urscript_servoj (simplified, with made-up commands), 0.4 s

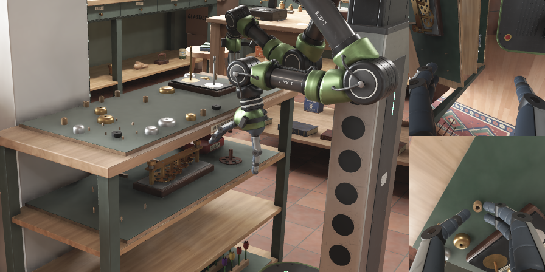R joints 18 15 101 -20 -80 -152, 566 -413 57, 0 0 -100, -67 75 0, 22, tips 0 -20 146, 12 19 147, -12 19 147. L joints -3 -51 143 0 -108 0, 176 216 -8, 39 -2 -92, -92 5 -39, 126, tips 0 75 145, 12 -74 147, -12 -74 147. Torso joints 577. Base. Camera -627 1604 565, 52 -80 -31, -83 -55 3
right: servoj([0.3063, 0.2632, 1.7543, -0.3418, -1.3984, -2.6551])
right: rq_move(211)
right: set_thumb([0.000, -0.020, 0.146])
right: set_index([0.012, 0.019, 0.147])
right: set_middle([-0.012, 0.019, 0.147])
left: servoj([-0.0550, -0.8961, 2.4878, -0.0001, -1.8919, 0.0055])
left: rq_move(0)
left: set_thumb([0.000, 0.075, 0.145])
left: set_index([0.012, -0.074, 0.147])
left: set_middle([-0.012, -0.074, 0.147])
set_torso([0.577])
set_base([0.000, 0.000, 0.0000])

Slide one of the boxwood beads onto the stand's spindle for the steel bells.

right: servoj([0.3085, 0.2481, 1.6953, -0.3470, -1.3391, -2.6225])
right: rq_move(210)
right: set_thumb([0.000, -0.020, 0.145])
set_base([0.000, 0.000, 0.0001])
